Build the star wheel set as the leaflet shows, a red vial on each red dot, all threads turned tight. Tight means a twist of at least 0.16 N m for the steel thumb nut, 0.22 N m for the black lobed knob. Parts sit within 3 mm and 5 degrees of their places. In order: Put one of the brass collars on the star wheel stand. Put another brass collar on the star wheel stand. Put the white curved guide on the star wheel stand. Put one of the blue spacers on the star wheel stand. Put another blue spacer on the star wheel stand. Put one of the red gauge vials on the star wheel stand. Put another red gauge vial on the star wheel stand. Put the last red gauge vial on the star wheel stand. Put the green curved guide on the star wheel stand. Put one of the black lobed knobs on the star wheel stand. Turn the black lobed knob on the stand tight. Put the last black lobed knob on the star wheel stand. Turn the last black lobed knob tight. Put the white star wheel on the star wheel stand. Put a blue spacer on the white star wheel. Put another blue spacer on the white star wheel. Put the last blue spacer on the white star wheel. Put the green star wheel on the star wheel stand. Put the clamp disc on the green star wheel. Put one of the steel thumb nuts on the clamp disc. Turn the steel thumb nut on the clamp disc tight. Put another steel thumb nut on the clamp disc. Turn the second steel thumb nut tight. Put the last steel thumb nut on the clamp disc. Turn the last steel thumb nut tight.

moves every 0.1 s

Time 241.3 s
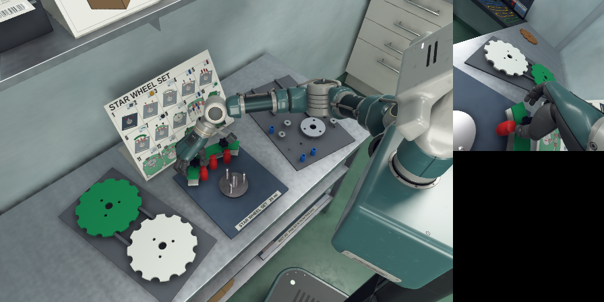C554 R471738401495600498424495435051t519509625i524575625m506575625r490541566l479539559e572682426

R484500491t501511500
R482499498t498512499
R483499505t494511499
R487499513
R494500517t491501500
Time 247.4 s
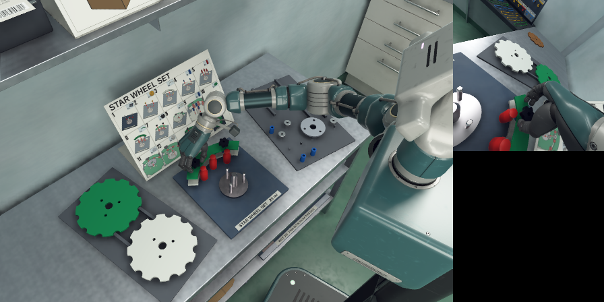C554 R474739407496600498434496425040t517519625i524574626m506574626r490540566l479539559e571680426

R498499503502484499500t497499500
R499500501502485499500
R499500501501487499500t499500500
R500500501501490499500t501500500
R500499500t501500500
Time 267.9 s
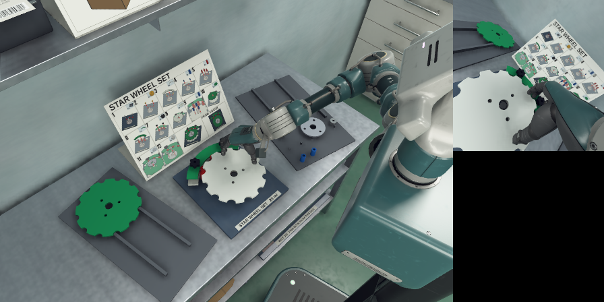C554 R511731410498600502408498539090t515494625i524599625m506599626r490540566l478539559e609666437

R519502514500517499500e511493501
R517503512500516499500
R515505510500514499500
R509507506500509500500
R505509502500505500500
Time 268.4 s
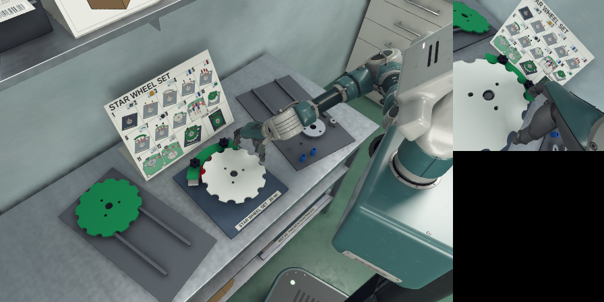C554 R519733417499600501421499562090t515494625i524599625m506599626r490540566l478539559e613665437

R502506500
hold
hold
hold
R500502499501500499500
R500506499
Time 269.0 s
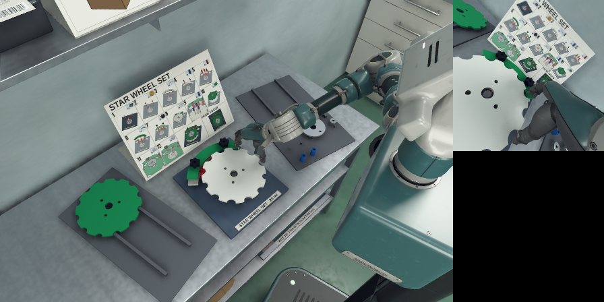C554 R520735417500600502422499563090t515494625i524599625m506599626r490540566l478539559e613666436

R500509498
R500509498
R500507499
R500504499
R501502499
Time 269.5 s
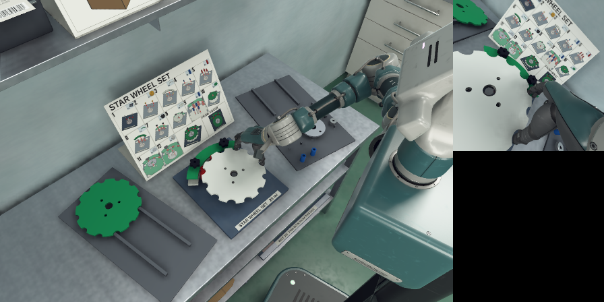C554 R519739417500600502422499563090t515494625i524599625m506599626r490540566l478539559e612668436

hold
hold
Rt500502500i500497500m500498500
Rt500508500i500491500m500492500
Ri500495500m500498500
Rt500507501i500497501m500497500r500500499l500500499
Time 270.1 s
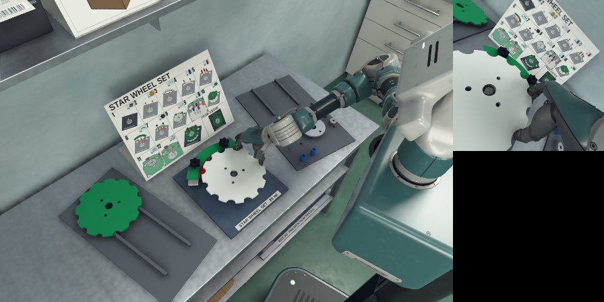C554 R520739417500600502422499563078t515501625i523593625m506595626r490540566l478539559e613668436

Rt500514501i500495501m500494500r500500497l500500498
Rt501523500i499489501m500488499l501500497
Rt501522499i499488500r500500497
Rt502522498i499483500m500491499r500500497l501501498
Ri499479499m500494499r500500497l501500498
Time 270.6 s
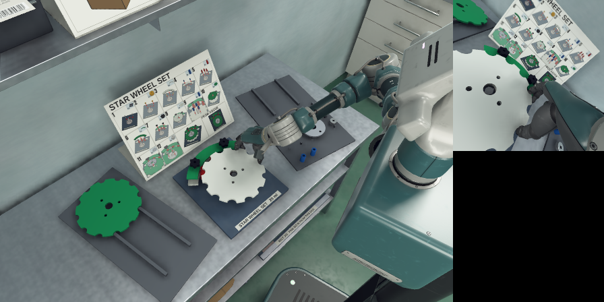C554 R520739417500600502422499563065t514509625i524595625m506582625r490540561l479540556e613668436

Rt503522497i498477499m500494499r500500497l500500498
Rt503523497i498476500r500500497l500500498
Rt502519498i498483500m500501500l500500498
R503499496500504500500t502513499i499486500m500505501r500501497l500501498
R506499493500509500500t502508499i499488500m500507501l500501498
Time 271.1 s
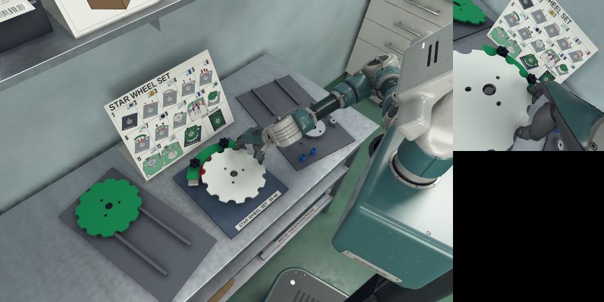C554 R520739417501600502425499566066t514507625i524594625m506581625r491541557l479540552e612668436

R507499492500511501500t503505500i499490501m500506501
R507499492500512501500t503504500i499491501r499502499l500501499
R507499492501512500500t503503500i499493500m500503500r499501501l500500501
R507500492501511500500t503506500i498492500m500501500r499500502l500500502
R504500494500507500500t503512501i498491501m500498500l500500501
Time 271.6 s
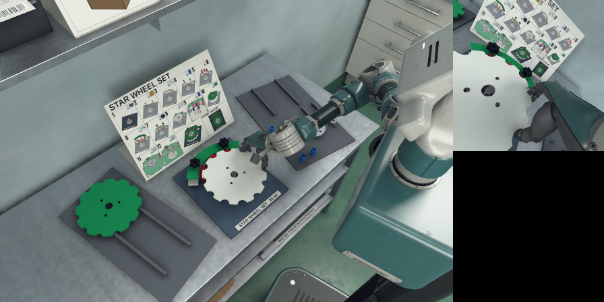C554 R524739413500600502440499580071t515503624i524591625m506587625r490542558l478541553e611673434

Rt502514501i499491501r500501500
Rr500501498l500500499
Rt502516499i499488500m500497499
Rt503524498i499483500m500493499
R500499501500499500500t503525498i498482500m500493499l501501499
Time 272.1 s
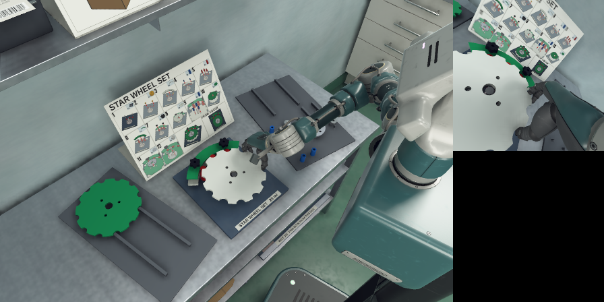C554 R524739413500600501440499580065t515507625i524593625m506580624r490542556l478541552e611673434

R499499502t503519499i498484500m500498500
R500499501501499500500t502513499i498487500m500503500r500501499
Rt502509500i499489500m500506501
Rt502506500i499491500m500506501
R500500500t502505500i499493500m500505500r500500501l500499500
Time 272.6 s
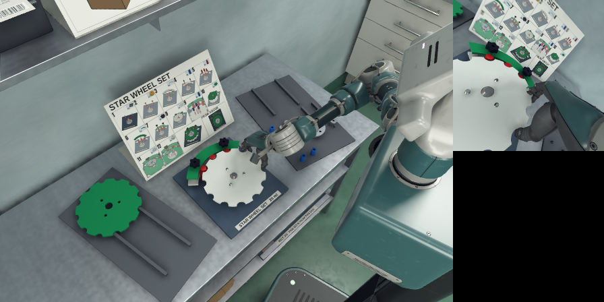C554 R524739414500600502439499579069t516504624i524592625m506584625r490543556l478542551e611673434

Rt501503500m500504500r500499502l500499502
R500503499500500500500t501505500r500499503
R500506499t501508501i499493501m500500501l501499502
R500508498t501512501i499492501m500498500r499500500l501500500
R500507498t501514501i499491501m500496500r500500498
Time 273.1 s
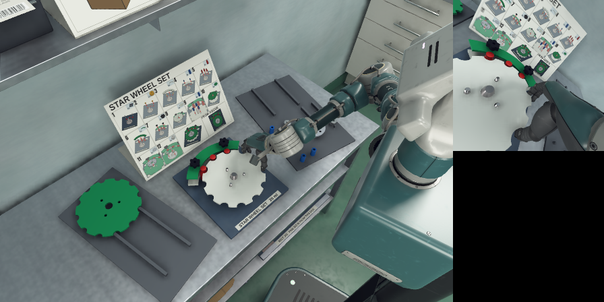C554 R524742414500600502439499579070t515504625i523592625m506586625r490542558l479541553e611674433

Rt502519499i499488500m500494499l500501499
R500501499t503526498i499483500m500492499r500501499
Rt503526498i499482500r500501499l500500499
Rt502522498i499484500m500497500l500500499
R500500499t502514499i499487500m500503500r500500499
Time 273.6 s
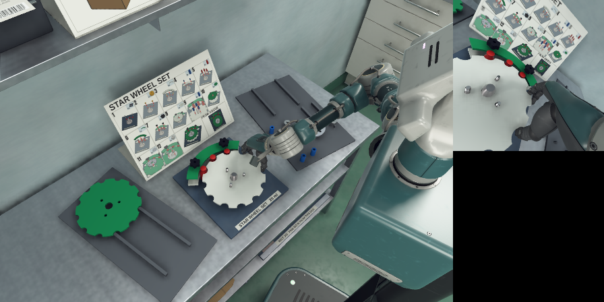C554 R524743414501600502439499579064t515506625i524592625m506578624r490543557l478541551e611674433

R499504499t502509500i499490500m500506501
R499508499t502507500i499491500m500506501
R500512499t502506500i499492500m500505500r500500501
R500515498t502506500i499493500m500503500r500499502l501499502
R500516498r500499503e498504498
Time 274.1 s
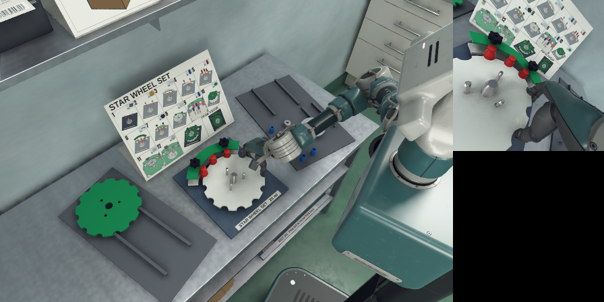C554 R524749414501600502439499579070t515503624i523591625m506586625r490542558l478541552e610676432

R500515498t502509500m501500500e498503499
R500513498t502510501i500492501m500499500r499500500
R501510498r500501499l500501499
Rt502509500
R500500499t502512500i499489500m500498500
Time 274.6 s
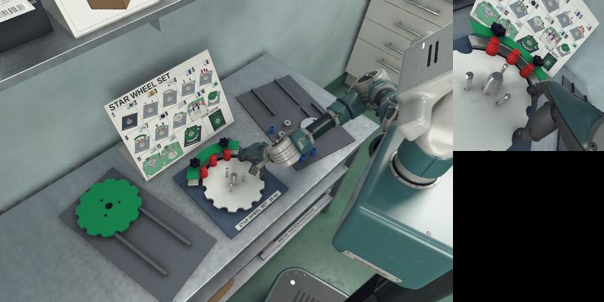C554 R524754414500600502439499579069t515505624i524592625m506585625r490543558l478541552e609678431

Rt502519499i499485500m500495499r500500499
Rt502520499m500494499
Rt502514500i499489501m500498500
Rt501504500i500496500m500502500
Rt500499500i500501500m500504501r500500501
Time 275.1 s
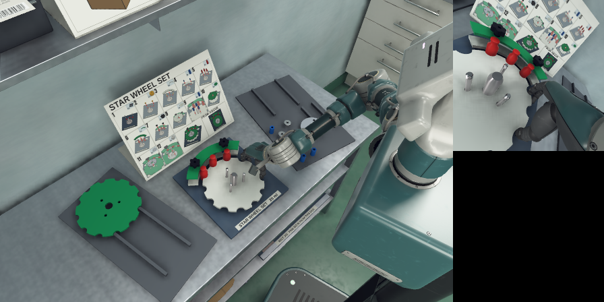C554 R524754414500600502439499579068t515505624i524593625m506582625r490542557l478541552e609678431

Rt500498500m500505501
Rt501498500i500501500m500504500
Rt501497500i500502500m500504500
Rt501494500i500505500m500507500r500500501l500499501
Rt500493500i500506500m500511500r500498503l500499504
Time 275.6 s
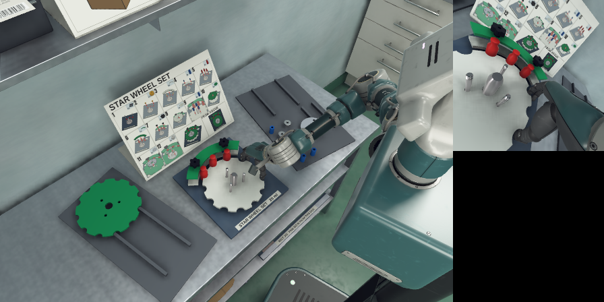C554 R523754414500600502439499579081t516499624i524598625m506590625r490542559l478541553e609678431

Rt500496500i500502500r500498504
Ri500499500r500500502l500500503
Rr500500502
R500496499r500500502l500500502
R501492499t500503500i500496500m500497500r500499504l501499503
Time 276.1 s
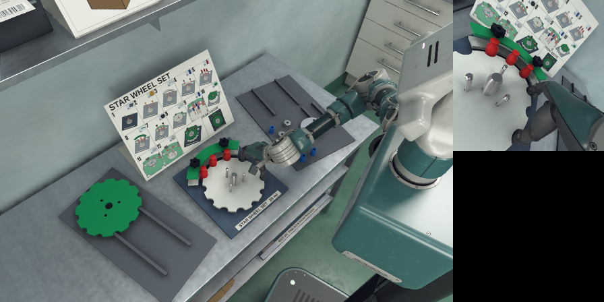C554 R524753414500600502439499579086t515496624i524598625m506597625r490541563l478540557e609678431

R505488500500498500500t500509500i500491500m500491500
R509486501500496500500t500512500i500487500m500488500
R515488503500495500500t499512500i500487500m500488500
R519491504500494500500t499511500i500487500m500488500
R522494505500492500500t500511500i500488500m500488500
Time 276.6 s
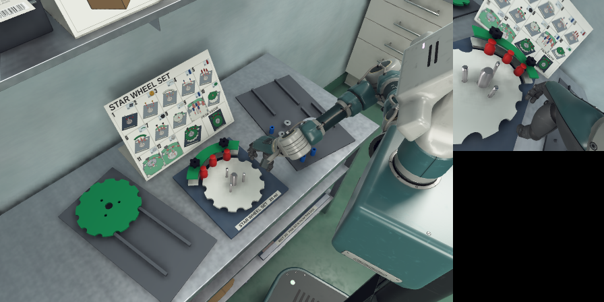C554 R530748416500600502433499574051t515513625i524578625m506580625r490540566l479539559e616671433

R523496505500492500500t500510500i500488500m500488500
R524497505500492500500t500509500i500490500m500489500
R524497505500492500500t500509500i500496500m500495500
R524497505500492500500t500503500i500497500m500496500
R524498505500492500500t500504500
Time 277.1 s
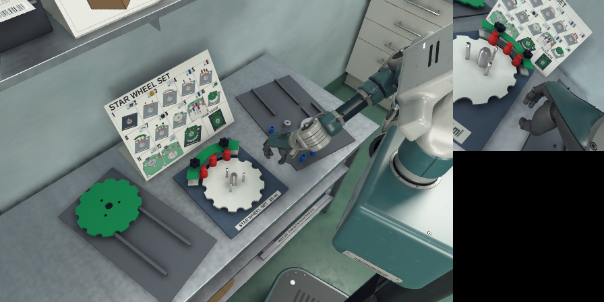C554 R542747419500600502423499564028t515524625i524568625m506568625r490540566l479539559e628659434

R523498505500492500500t500503499
R523499506500492500500t501512497i499494499m500495498r500500498l500500498
R523499506500492500500t500502500i500499500m500499500r499500500l500499500
R524499506500492500500t501508498i500497499m500496499r500500499l500500499
R524499505500492500500t499496501i500503500m500503501r500500501l500500501
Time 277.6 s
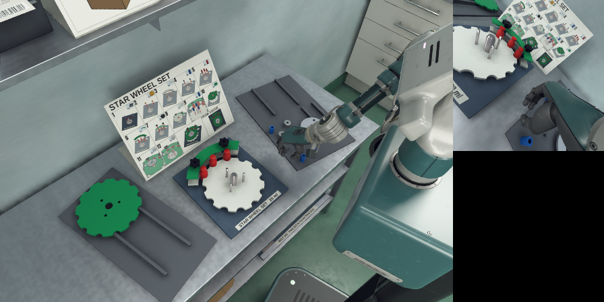C554 R555746423500600502414498551015t516533623i523563624m506563624r490540565l478539559e636646433

R524499505500492500500i500502501
R524500506500492500500m500503501
R523500506500492500500
R521500504500493500500
R517501503500494500500
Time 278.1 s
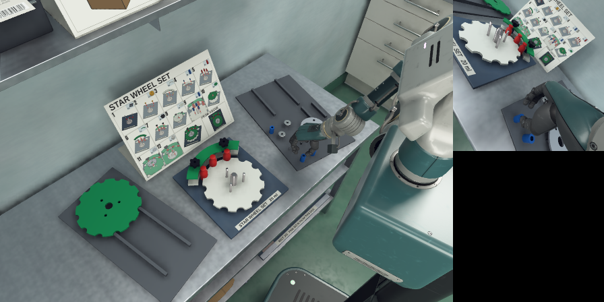C554 R567747427499600502408498538023t515528624i523566626m506566625r490540566l478539559e641635431

R510502502
R504504501
hold
R499501499500499500500
hold
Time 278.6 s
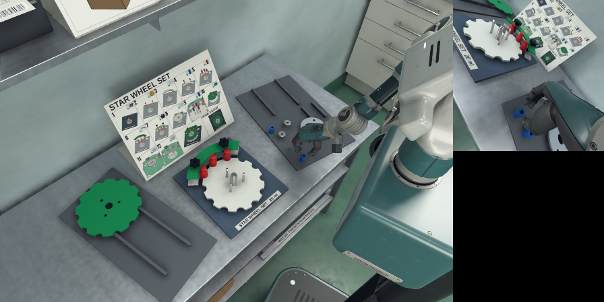C554 R569748427499600502407498536023t515528624i523566626m506566625r490540566l478539559e642634431

R499499499500500500500
hold
hold
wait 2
R500504498
R501508498
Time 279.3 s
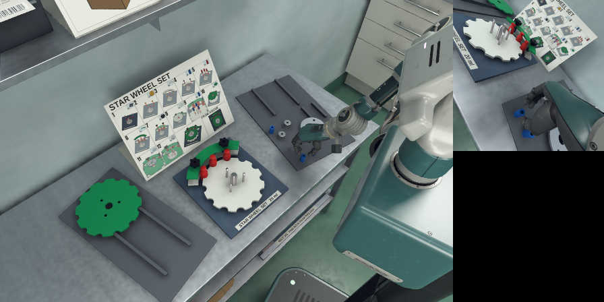C554 R569749427499600502407498536023t515528624i523566626m506566625r490540566l478539559e641634431

R500511498
R500512499
R500510499
R500507499
hold
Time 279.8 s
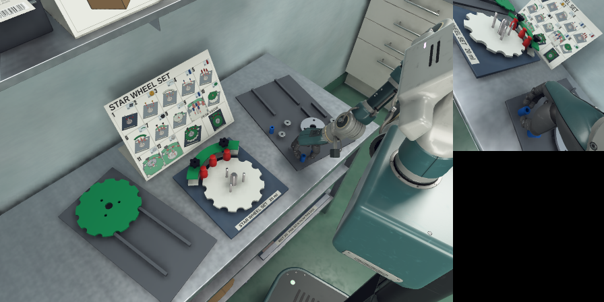C554 R569754427499600502407498536023t515528624i523566626m506566625r490540566l478539559e640639432

hold
hold
Rt500504501i500494500m500495500
hold
Rt500505500i500493500m500495500
Ri500498500
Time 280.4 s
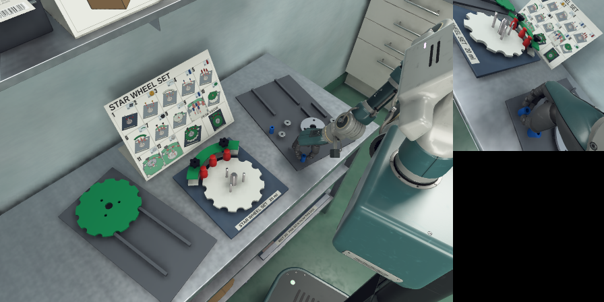C554 R569754427499600502407498536014t515532625i524560626m506561625r490540566l478539559e640639432

Rt501506498i500496499m500498499
Rt501510497i499495498m500497498r500500497l501500498
Rt502511497i499493497m500496498
Rr500500497l501501497
Rt502510497i499492497r500500497
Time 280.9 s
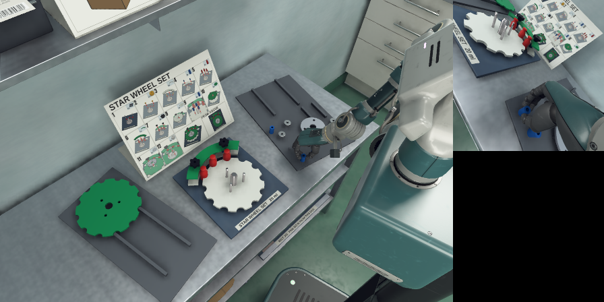C554 R569754427499600502407498536010t515534624i524560625m506559624r490540563l479540557e640639432

Rr500500497l500500498
Rr500500497l500500498
hold
Rr500501497l500501498
hold
Rl500501498
R499500499
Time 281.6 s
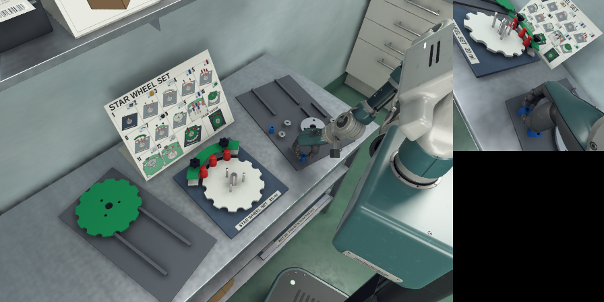C554 R569754427499600502407498536010t515534624i525559625m506559624r490541558l478541553e640639432

Rr500501499l500501498
hold
R499499499
Rr499501499
R499498499
R500492498
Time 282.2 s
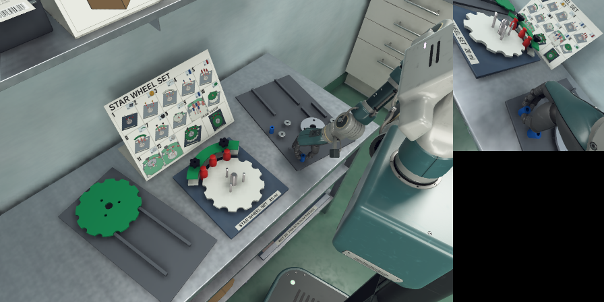C554 R569754427499600502407498536010t515534624i525559625m506559624r490542556l478542551e640639432

R499484498
R494472497500503500500
R487463493500505500500
R477463488500508501500
R468469484500511501500
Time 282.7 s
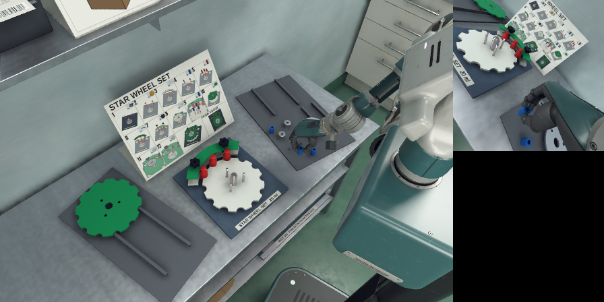C554 R562738424498600502411498545010t515534624i525559625m506559624r490542556l478542551e642631430

R462477481500512501500
R459483479500513500500
R458488478500513500500
R457491477500513501500e468550509
R456494477500514501500t503510497i498492497r500501500
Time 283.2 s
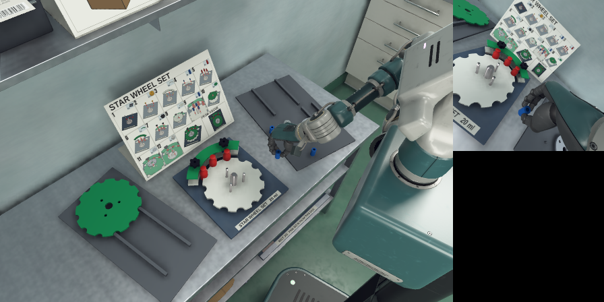C554 R540730413498600501423497564010t515534624i525559625m506559624r490542556l478542551e632651434

R455495478500514501500
R456497478500514501500
R458499478501513501500
R462502479501512501500
R468505482501510501500
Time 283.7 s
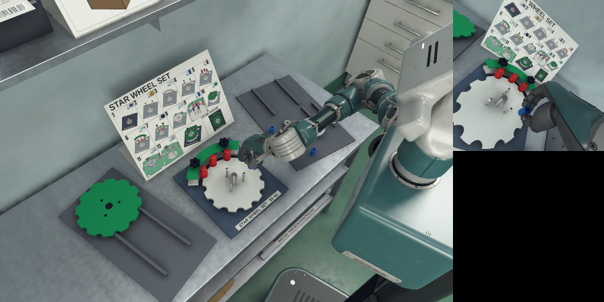C554 R518730401496600502441497580010t515534624i524559625m506559624r490543556l478542551e605678432

R481508489501507500500e473517491
R492510495
hold
R500503498
hold
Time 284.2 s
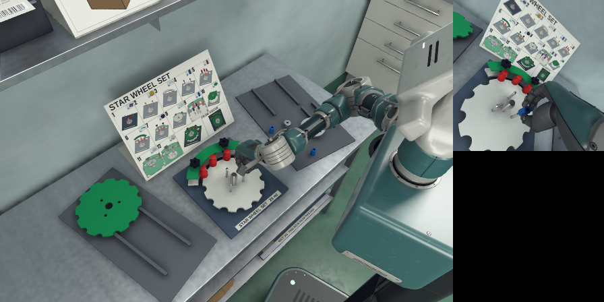C554 R515733400497600502444496583010t515534624i524559625m506559624r490543556l478542551e598683429

R500500498
hold
R501502499499501500500
R501504499
R501505499
R501504499
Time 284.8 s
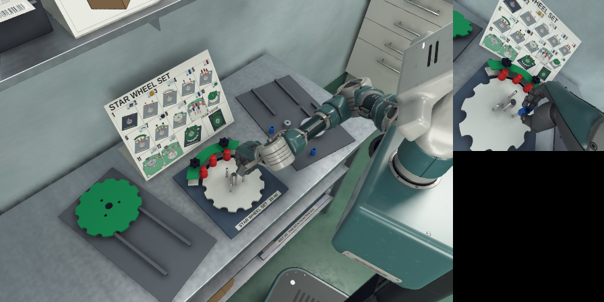C554 R515734400497600501445497583010t515534624i524559625m506559624r490543556l478542551e598684429

R500504498
R500505498
R500507498
R501507499
R501505499
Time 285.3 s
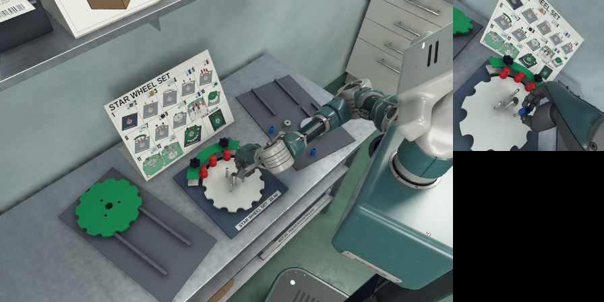C554 R515738399497600501445497583010t515534624i524559625m506559624r490543556l478542551e598685428

hold
hold
R500499499
R500500499
R500505499
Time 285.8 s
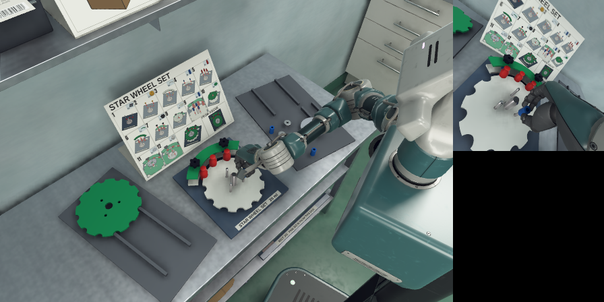C554 R515738400497600501445497583010t515534624i524559625m506559624r490543556l478542551e599685428

R500511499
R500516499
R500518499
R501515498
R501510498
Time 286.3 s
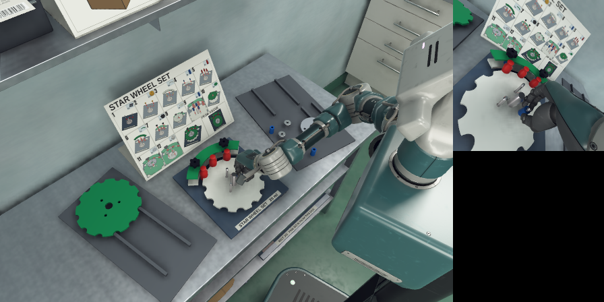C554 R515746400497600501445497583010t515534624i524559625m506559624r490543556l478542551e599687426

R500505499
hold
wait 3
Rt501507498i498493498m500498499
Rt500502500i499498500m500499500
Rt500499500i500501500m500501500
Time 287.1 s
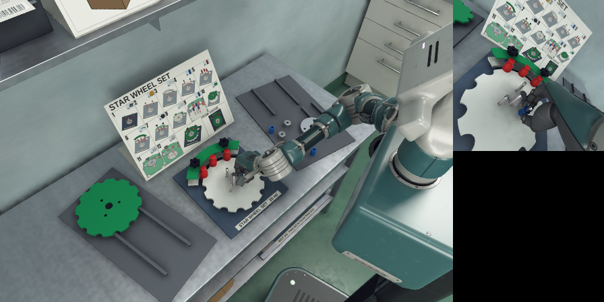C554 R515747400497600501445497583011t515533624i524560626m506559624r490543556l478542551e599688426

Rt500499500m500502500
Rt500499500i500502500m500502500
Rt500498500i500502500m500503500
Rt500497500i500503500
Ri500503500m500502500r500499502l500499501
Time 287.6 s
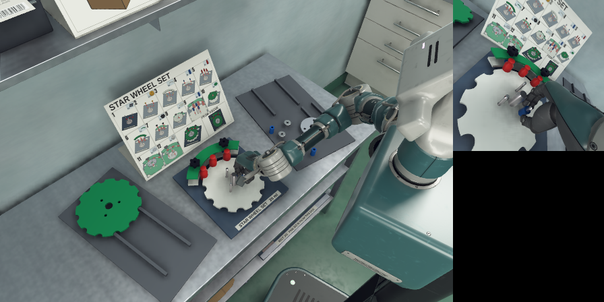C554 R515747400497600501445497583017t515531624i524563626m506562624r490543556l478542551e599688426

R500499498m500502501r500498503l500498504
Rt500499500m500502501r500499503l501497504
R500498499t500498500i500501500m500503501r500499506l501499505
R501492499r500499505
R502485502r500499505l500500503e502491507
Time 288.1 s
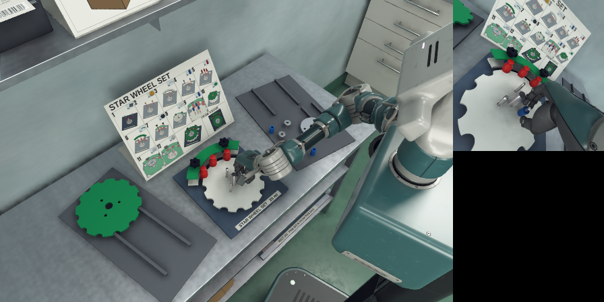C554 R515745400497600501445497583023t515528624i524566626m506566625r490541564l478540557e599688426

R506479511500499500500r500500502e509482513
R511477523500498500500r500500502l500500502
R517480534
R520486541500498499500l501500501
R522492544
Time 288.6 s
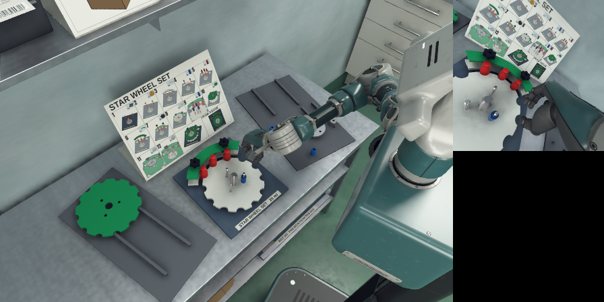C554 R522736416498600501442498582023t515528624i524566626m506566625r490540566l479539559e610674433

R522495544500498499500
R522497544
R522499545501498499500
R522501545
R522503544500498499500
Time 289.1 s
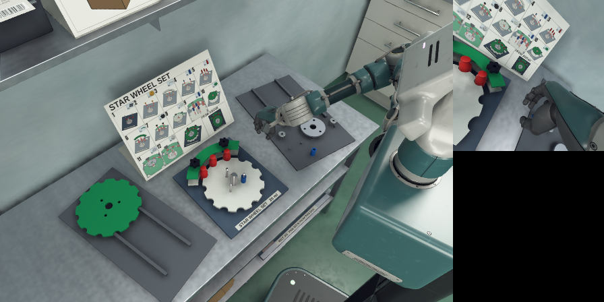C554 R534736440499600501440498580023t515528624i524566626m506566625r490540566l479539559e625658435

R522507544
R521511542500498500500
R518517534
R513520524501499500500
R507519513
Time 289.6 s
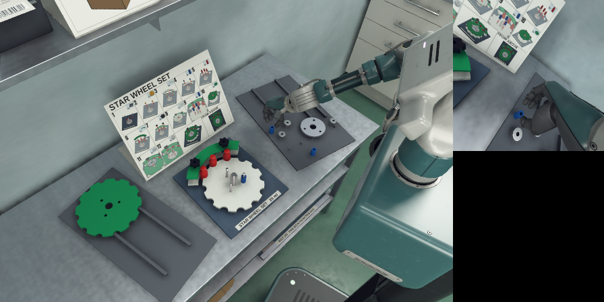C554 R543745459500600501438499578023t515528624i524566626m506566625r490540566l479539559e631652435

R503515504
R501508499500500499500
hold
hold
hold
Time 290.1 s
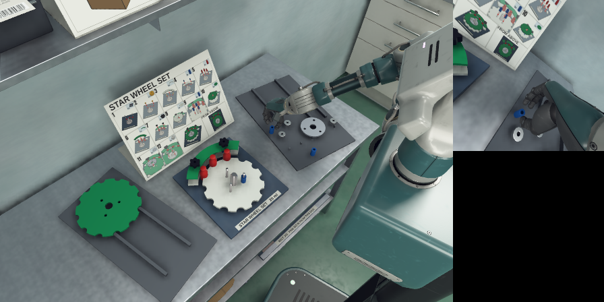C554 R543748459501600501438500578023t515528624i524566626m506566625r490540566l479539559e630654435

R500503499e498500501
R500507499e496503501
R500511499501500501500e497505500
R500513498
R501510498
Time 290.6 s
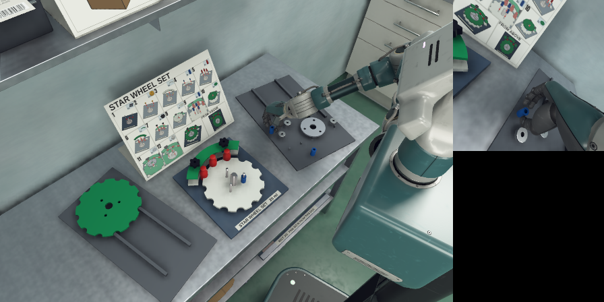C554 R543753459500600502438499578023t515528624i524566626m506566625r490540566l479539559e628656435

R501506499
hold
R500501499
hold
Rt500505500i500494500m500495500
hold
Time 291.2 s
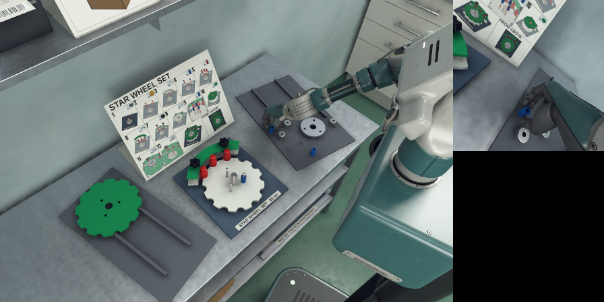C554 R543754460500600502438498578021t515528624i524564626m506565625r490540566l479539559e628657435

Rt500505500i500494500m500495500
Rt500504500i500496500m500495500
Rt500501499i499498499m500499499
Rt501506498i499496498m500498498r500500498l500500499
Rt501508497m500498498r500500497l500500497
